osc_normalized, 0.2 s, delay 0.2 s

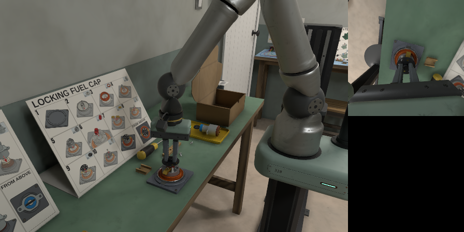R 301 -315 878, 0 0 -100, 32 -95 0, 15. Base. Camera 915 37 1327, -80 -45 -40, -49 87 1

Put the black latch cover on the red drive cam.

[0.000, 0.000, -0.020, 0.000, 0.000, 0.000, 0.88, 0.000, 0.000, 0.000]
